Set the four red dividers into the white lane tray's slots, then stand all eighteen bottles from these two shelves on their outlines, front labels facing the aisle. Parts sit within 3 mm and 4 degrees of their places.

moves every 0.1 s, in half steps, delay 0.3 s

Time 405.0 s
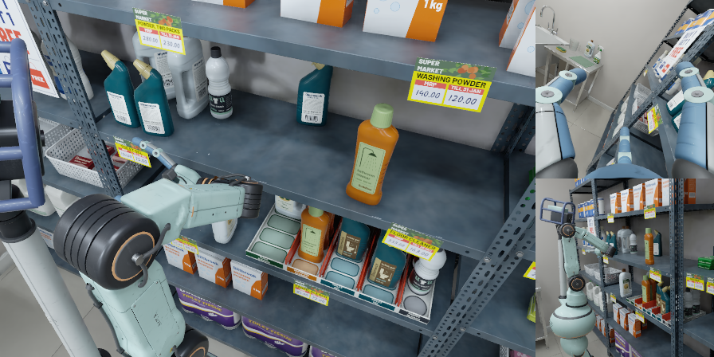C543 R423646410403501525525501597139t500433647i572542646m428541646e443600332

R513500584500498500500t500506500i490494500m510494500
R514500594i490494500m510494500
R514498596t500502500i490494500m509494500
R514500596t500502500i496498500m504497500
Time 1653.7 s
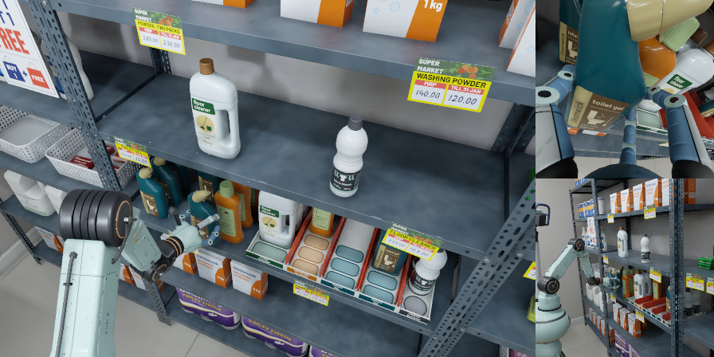C543 R453727448551526582585501447074t500423646i518522648m482523648e420629367

R604482471
R605484475
R605484477
R603484479
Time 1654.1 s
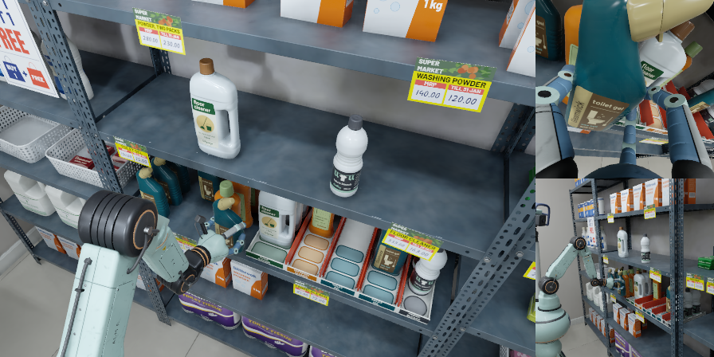C543 R474724438552526582584500446074t500423646i518522648m481523648e433625360

R598484483
R590488484
R582490485
R580492485502502500500
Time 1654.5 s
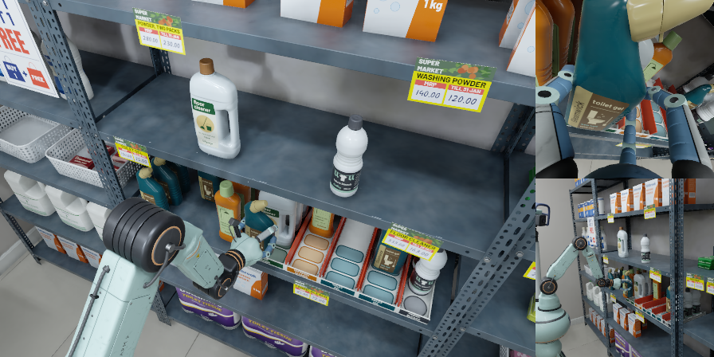C543 R498721433552526582584500446074t500423646i518522648m481523648e446625353

R582494485
R588494484
R595492482
R595496482
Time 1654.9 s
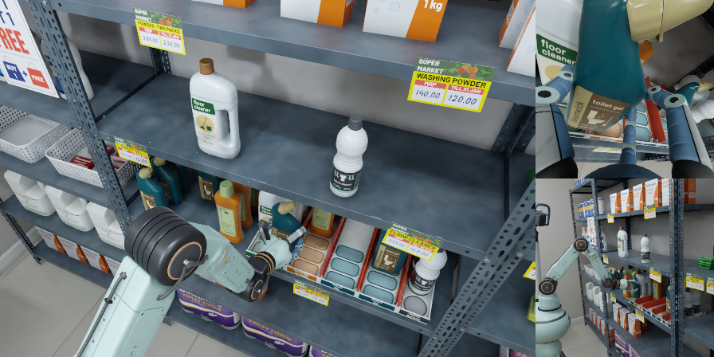C543 R517719429552526581584500446074t500423646i518522648m482523648e455626349

R592498484500502500500
R586502485
R582506487
R572514490
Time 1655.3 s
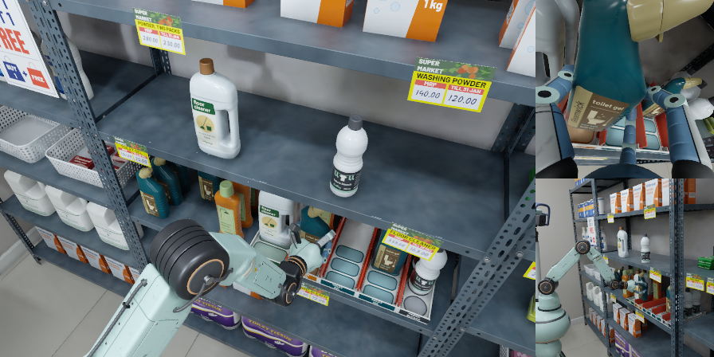C543 R538718426552526581584500446074t500423646i518522648m481523648e465631346

R559520496
R543526509
R532530524
R528532541
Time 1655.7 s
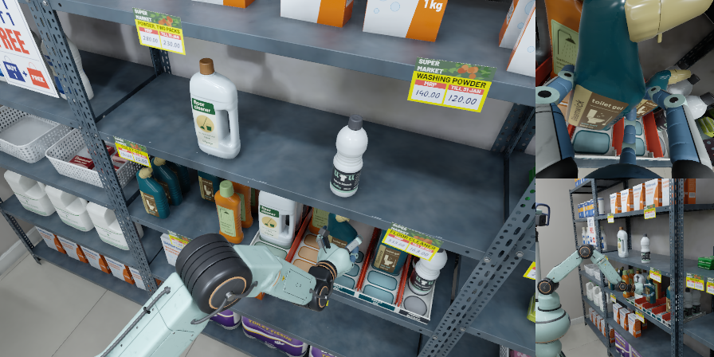C543 R556720423553526581584499445073t500423646i518522648m482523648e474638344

R524532553
R521528549
R514518538
R506508521
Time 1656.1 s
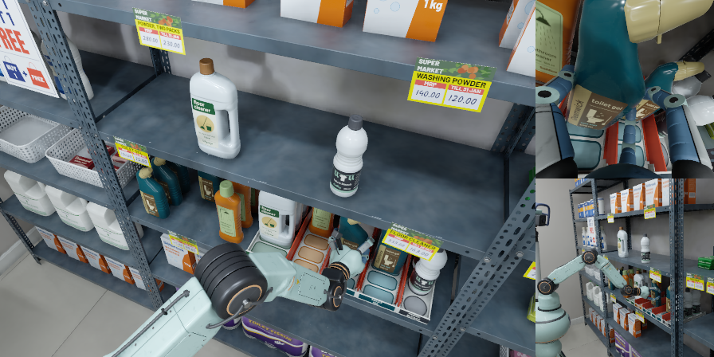C543 R565727428553526581584499445073t500423646i518521648m482523648e480648347

hold
hold
hold
hold
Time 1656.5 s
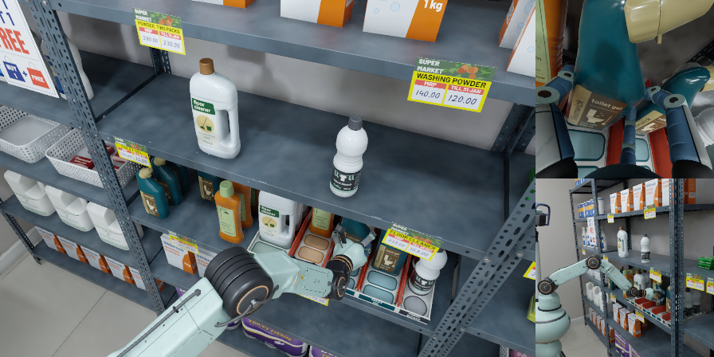C543 R568732436553526580583499445073t500423646i518521648m482523648e482657351

hold
hold
hold
hold
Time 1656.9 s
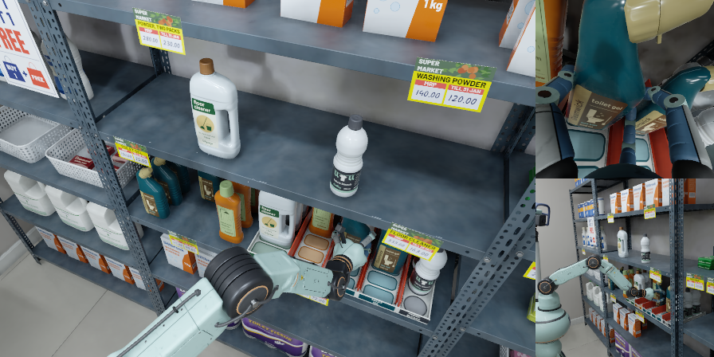C543 R568732436553526580583499445073t500423646i518521648m482523648e482657351

R498496498
hold
hold
hold
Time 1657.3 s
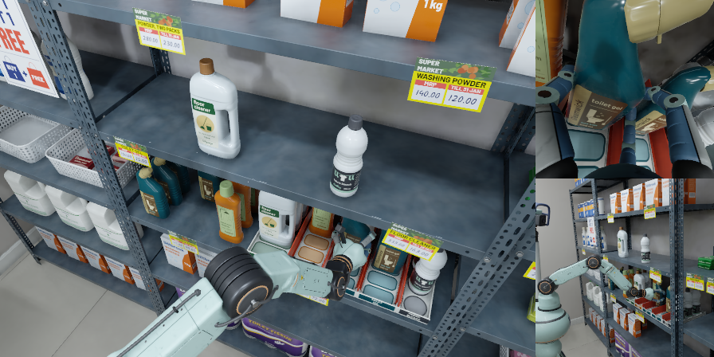C543 R568732436553526580583499445073t500423646i518521648m482523648e482657351

R504500504500494502500
R507504509498490502500
R507508507498492502500
R504508504
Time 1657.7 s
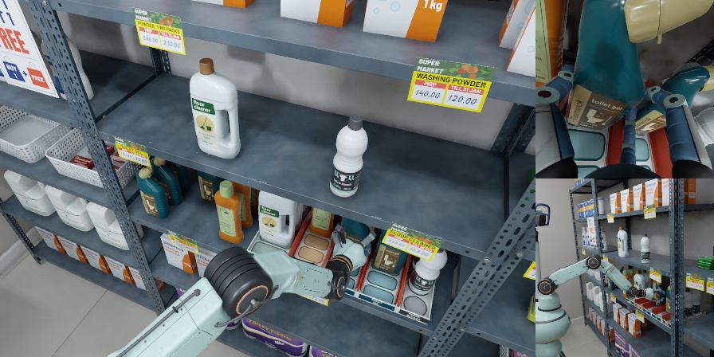C543 R568732436553526580583499445073t500423646i518521648m482523648e482656351

R500504502
hold
hold
hold
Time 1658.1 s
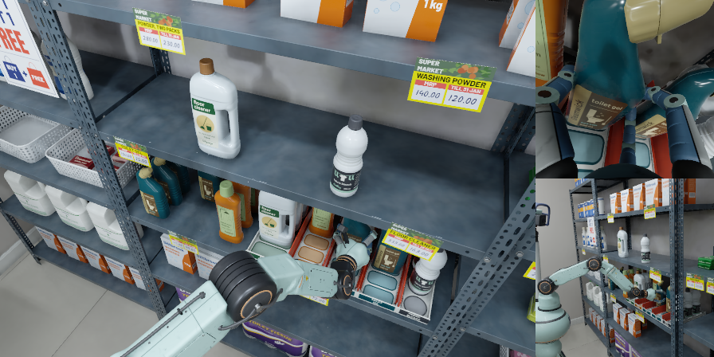C543 R570734438549528583586499449073t500423646i518521648m482523648e484660351

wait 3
R500500500
R500502500
R500504500
R500502500
hold
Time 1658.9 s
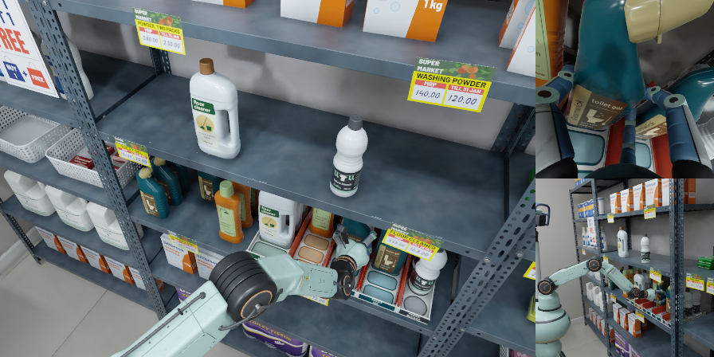C543 R570734438549528583586499449073t500423646i518521648m482523648e484660351

hold
Rt500493500i514508501m486508501
Rt500494500m487507500
Rt500494499i515507501m486506500
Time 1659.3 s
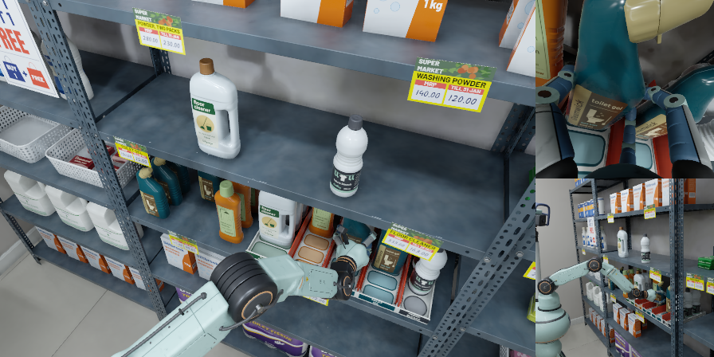C543 R570735438549528583586499449073t500423646i518521648m482523648e484661351

R500504500498500500500t500489496i515508500m487506499
Rt500487494i510505499m496502500
R500502500500500500500t500488495i505502499m500499500
Rt500492496i503497499m501495500
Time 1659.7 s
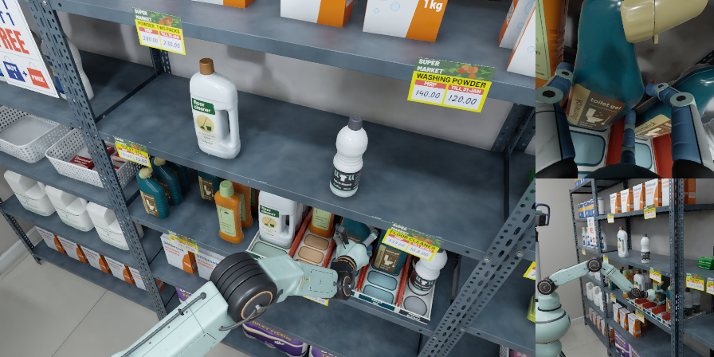C543 R570735438549528583586499449093t500417646i530528649m471528648e484661351

Rt500498499i503494499m499493499
Rt500502501m497494499
Rt500504502i502496499m497496499
hold
